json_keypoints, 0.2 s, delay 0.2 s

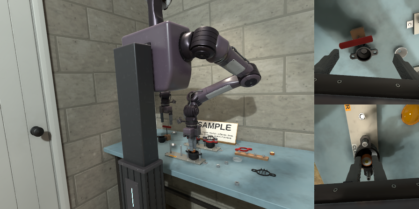R 236 -51 73, 0 0 -100, 100 0 0, 21. L 435 289 148, 0 -1 -100, -32 -95 1, 110. Base. Camera -604 -562 439, 74 66 -11, 66 -75 -7
{"right": {"points": [235.9, -50.7, 192.7, 215.0, -50.5, 72.7, 256.3, -50.7, 72.6]}, "left": {"points": [434.8, 289.7, 268.3, 413.7, 227.5, 148.7, 455.7, 350.5, 147.9]}, "base": [0.0, 0.0, 0.000]}

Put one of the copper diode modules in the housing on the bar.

{"right": {"points": [235.9, -51.3, 173.4, 216.9, -50.9, 53.5, 254.8, -51.1, 53.4]}, "left": {"points": [434.7, 289.6, 268.4, 413.6, 227.4, 148.7, 455.6, 350.4, 148.0]}, "base": [0.1, 0.0, 0.000]}
